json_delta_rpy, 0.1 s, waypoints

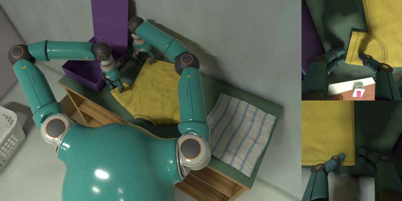R 608 40 869, 5 -9 -99, 20 98 -8, 31, tips 0 -25 145, 12 23 146, -12 23 147. L 419 143 872, -1 -7 -100, -55 -83 6, 31, tips 0 25 145, 12 -24 146, -12 -24 146. Base. Camera -194 -193 1758, 53 15 -83, 19 -98 -6

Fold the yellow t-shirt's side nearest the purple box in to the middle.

{"right": {"position": {"x": 0.1, "y": -2.0, "z": -5.8}, "rotation": {"roll": -0.2, "pitch": 0.1, "yaw": 0.0}, "grip": 0.25, "thumb": {"thumb_x": 0.0, "thumb_y": -0.1, "thumb_z": 0.3}, "index": {"index_x": 0.0, "index_y": 0.9, "index_z": 0.6}, "middle": {"middle_x": 0.0, "middle_y": 0.4, "middle_z": 0.1}}, "left": {"position": {"x": 1.0, "y": -1.6, "z": -4.5}, "thumb": {"thumb_x": 0.0, "thumb_y": 0.3, "thumb_z": 0.1}, "index": {"index_x": 0.0, "index_y": -0.3, "index_z": 0.0}, "middle": {"middle_x": 0.0, "middle_y": -0.3, "middle_z": 0.0}}, "base": {"forward": 0.2, "left": 0.1, "turn_left": 0.0}}
